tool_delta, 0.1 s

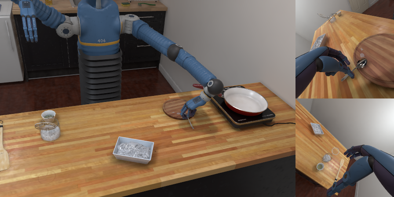R -508 529 1255, 0 100 0, 33 0 -95, 116, tips 15 -27 139, 23 111 142, 6 111 142, -11 112 137. L 316 942 1227, -1 98 18, 93 -6 36, 28, tips 15 -20 144, 24 -63 142, 6 -63 142, -9 -32 70. Camera 1893, 5 57 82, 100 -8 0

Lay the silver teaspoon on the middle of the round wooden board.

R500501501500500500500 L497498515500498500501t500500500i500500500m501500500r500500500
